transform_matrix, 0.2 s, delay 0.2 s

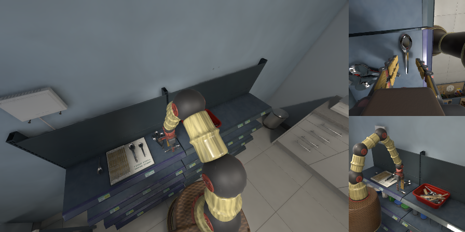R 504 110 43, -5 -3 -100, -97 -23 5, 55. Base. Camera 56 178 956, 65 -13 -75, -20 -98 0
matrix: 0.229 -0.972 -0.048 0.504 -0.973 -0.228 -0.031 0.110 0.019 0.053 -0.998 0.043; gripper: 0.055
base: 0.000 0.000 0.000

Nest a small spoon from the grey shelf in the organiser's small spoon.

matrix: 0.225 -0.973 -0.049 0.502 -0.974 -0.223 -0.031 0.111 0.019 0.054 -0.998 0.023; gripper: 0.022
